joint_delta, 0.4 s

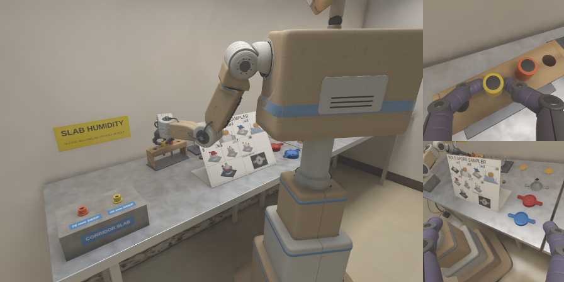R joints 18 122 -32 130 -6 42 -169, 303 -296 434, 27 76 -58, 80 -52 -30, 126, tips 0 -74 146, 0 74 147. L joints 17 15 52 75 -43 -52 91, 468 584 123, 69 15 -71, 21 -98 0, 21, tips 0 19 146, 0 -18 146. Torso joints 596. Base. Camera -716 461 584, 92 -11 -37, -12 -99 -1

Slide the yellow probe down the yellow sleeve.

L535495541571401412567485t500489496i500516494 B500500500
